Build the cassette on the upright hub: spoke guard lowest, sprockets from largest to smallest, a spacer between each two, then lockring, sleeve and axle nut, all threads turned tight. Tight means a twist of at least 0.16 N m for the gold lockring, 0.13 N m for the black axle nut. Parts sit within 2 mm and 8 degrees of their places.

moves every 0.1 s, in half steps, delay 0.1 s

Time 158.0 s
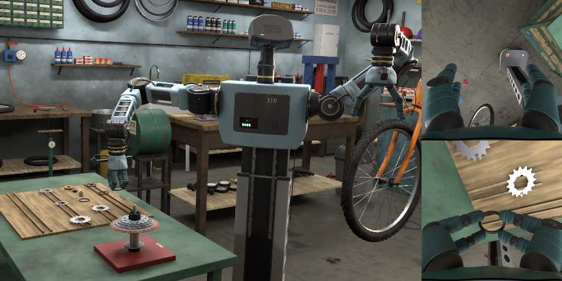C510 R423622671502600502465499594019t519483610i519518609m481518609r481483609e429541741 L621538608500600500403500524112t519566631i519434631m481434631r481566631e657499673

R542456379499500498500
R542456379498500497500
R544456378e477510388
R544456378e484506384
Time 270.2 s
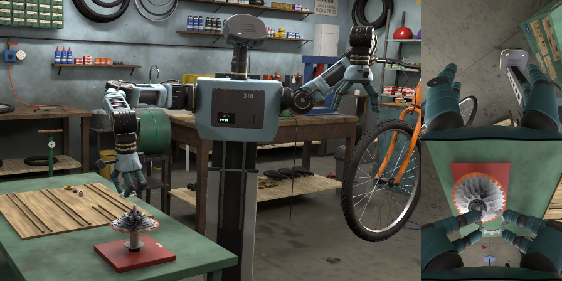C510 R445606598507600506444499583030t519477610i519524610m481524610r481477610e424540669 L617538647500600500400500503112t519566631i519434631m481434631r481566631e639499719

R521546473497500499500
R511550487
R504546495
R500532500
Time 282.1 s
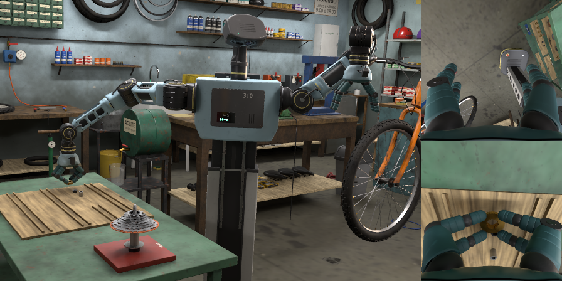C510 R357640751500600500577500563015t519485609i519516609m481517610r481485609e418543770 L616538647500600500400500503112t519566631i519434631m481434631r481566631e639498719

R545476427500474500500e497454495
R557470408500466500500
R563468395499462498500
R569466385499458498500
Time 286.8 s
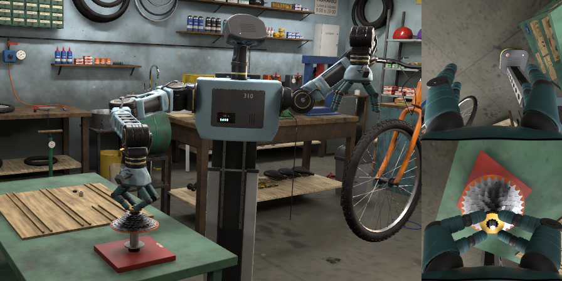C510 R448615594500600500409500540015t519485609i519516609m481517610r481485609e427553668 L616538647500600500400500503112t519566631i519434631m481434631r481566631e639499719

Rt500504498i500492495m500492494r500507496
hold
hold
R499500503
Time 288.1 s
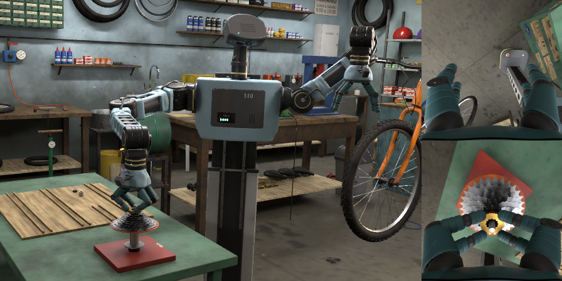C510 R448616594500600500409500540015t519485609i519516609m481516609r481484610e427553668 L617538647500600500400500503112t519566631i519434631m481434631r481566631e639499719

R499502503500544500500
R499502503500588500500
R499502503500624500500
R499502503501636502500
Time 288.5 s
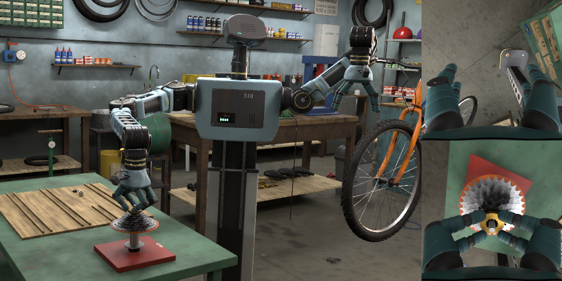C510 R448616594501600500430501571015t519485609i519516609m481516609r481484610e427554668 L617538647500600500400500503112t519566631i519434631m481434631r481566631e639499719

R499502503501640502500
R499502503501640502500
R500502504500640500500
R502502503500638500500
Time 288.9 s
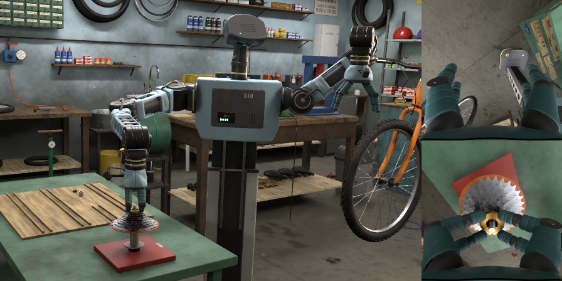C510 R448616594500600500502500600015t519485609i519516609m481516609r481484609e427554668 L617538647500600500400500503112t519566631i519434631m481434631r481566631e639499719

R502502503500638500500
R502502503500640500500
R502502503500640500500
R501502502502640499500
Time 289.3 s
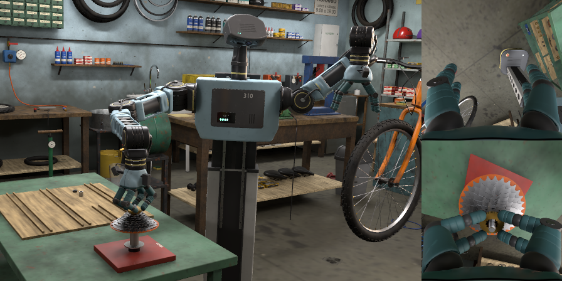C510 R448616594500600499573501568015t519485609i519516609m481516609r481484609e427555668 L616538647500600500400500503112t519566631i519434631m481434631r481566631e639499719

R501502502502640499500
R501502502502640499500
R501502502500638500500
R501502502500638500500e502498499
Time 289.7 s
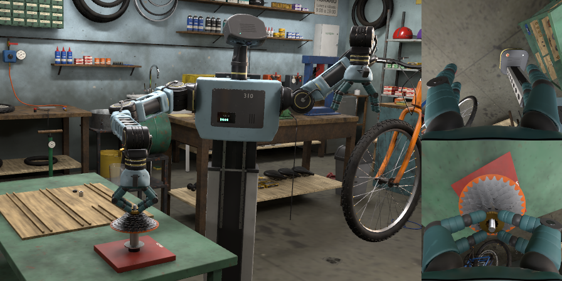C510 R448616594500600500600500495015t519485609i519516609m481516609r481484609e428556668 L617538647500600500400500503112t519566631i519434631m481434631r481566631e639499719

R501502502500640500500i500493495m500493495
R501502502499632498500
R501502502499596498500
hold
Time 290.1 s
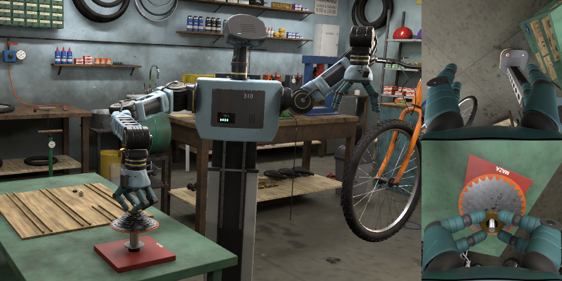C510 R448616594499600500571500429015t519485609i519516609m481516609r481484609e428556668 L617538647500600500400500503112t519566631i519434631m481434631r481566631e639499719

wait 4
Rt500502499i500496498m500496498r500504498
Rt500499500i500499500m500499500r500500501
Rt500498500i500502500m500502500r500498500
Rt500495500i500505500m500505500r500495500
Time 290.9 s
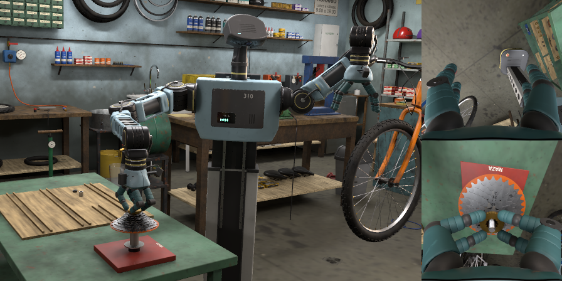C510 R448616594500600500565500424016t519484609i519516609m481516609r481484610e428556668 L617538647500600500400500503112t519566631i519434631m481434631r481566631e639499719

Rt500494500i500507500m500506500r500494500
Rt500495500i500504500m500504500r500494500
Rt500498500r500497500
Rr500499500
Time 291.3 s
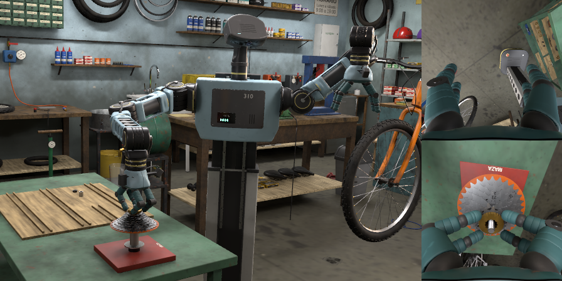C510 R448617594500600500565500424027t519478609i519522609m481522609r481478609e427556668 L617538647500600500400500503112t519566631i519434631m481434631r481566631e639499719

R499498503500478500500
R499498503500436500500r500501500
R499498503500396500500
R499500503500374500500
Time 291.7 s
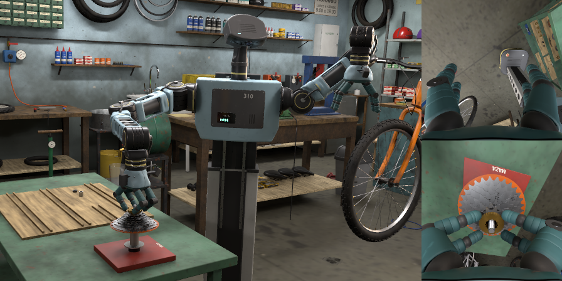C510 R448617594500600500584500445027t519478609i519522609m481522609r481478609e427556668 L617538647500600500400500503112t519566631i519434631m481434631r481566631e639499719

R499500503500366500500
R498498501500366500500
R500498500500364500500
R501498502500364500500
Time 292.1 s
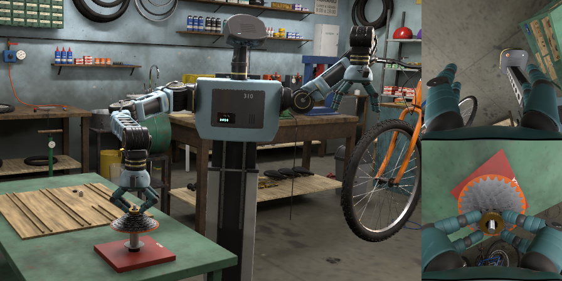C510 R448617594500600500598500519027t519478609i519522609m481522609r481479609e427555668 L616538647500600500400500503112t519566631i519434631m481434631r481566631e639499719

R501498502500364500500
R499498503500364500500
R499498503498364501500
R499500503498364501500
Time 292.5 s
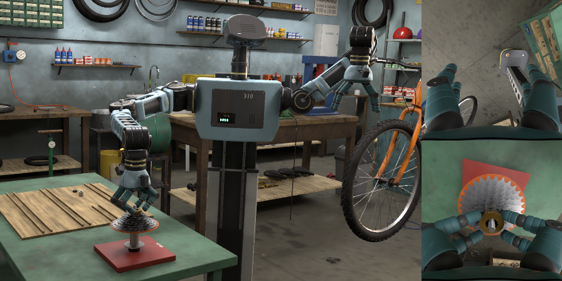C510 R448616594500600500555500583027t519478609i519522609m481522609r481479609e427555668 L617538647500600500400500503112t519566631i519434631m481434631r481566631e639499719

R499500503498364501500
R499500503500366500500
R499498503500366500500
R499498503500364500500
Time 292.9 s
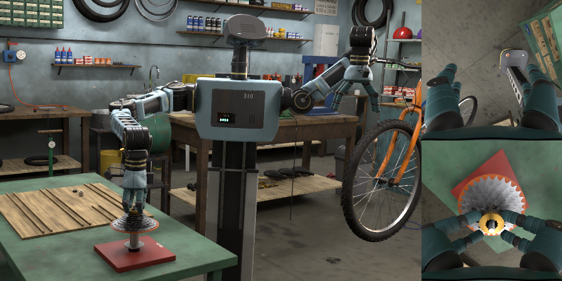C510 R448617594500600500480500598027t519478609i519522609m481522609r481479609e427554668 L616538647500600500400500503112t519566631i519434631m481434631r481566631e639499719

R499498503500364500500
R499498503500364500500
R499498503500364500500
R501500502500364500500
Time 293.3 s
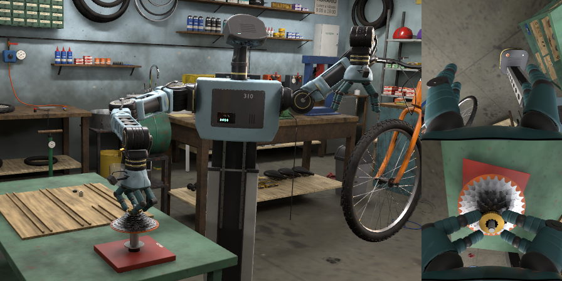C510 R448616594500600500417500555027t519478609i519522609m481522609r481479609e427554668 L616538647500600500400500503112t519566631i519434631m481434631r481566631e639499719

R501500502500364500500
R498500501500364500500
R498498501499364498500
R499498503499366498500
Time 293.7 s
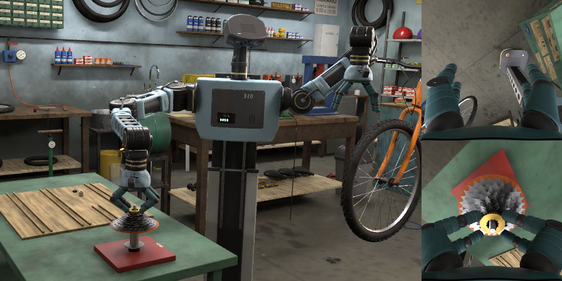C510 R448617594500600500402500480027t519478609i519522609m481522609r481479609e427553668 L617538647500600500400500503112t519566631i519434631m481434631r481566631e639499719

R499498503500366500500
R499500503500364500500
R499500503500364500500
R499498503500364500500
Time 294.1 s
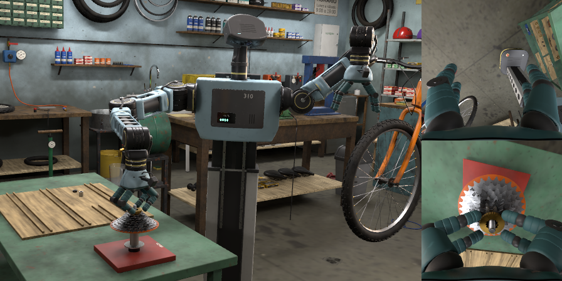C510 R448617594500600500445500416027t519478609i519522609m481522609r481479609e427553668 L617538647500600500400500503112t519566631i519434631m481434631r481566631e639499719

R499498503500388500500
R499498503500430500500
hold
hold
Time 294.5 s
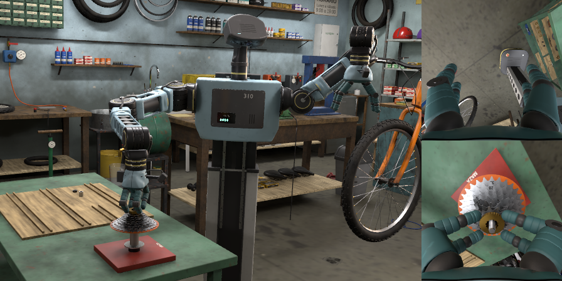C510 R448617594500600500492500400027t519478609i519522609m481522609r481479609e427553668 L616538647500600500400500503112t519566631i519434631m481434631r481566631e639499719

Rt500505500i500495500m500495500r500505500
R498498501500500500500
Rt500505500i500495500m500495500r500505500
Rt500505500i500495500m500500499r500500499
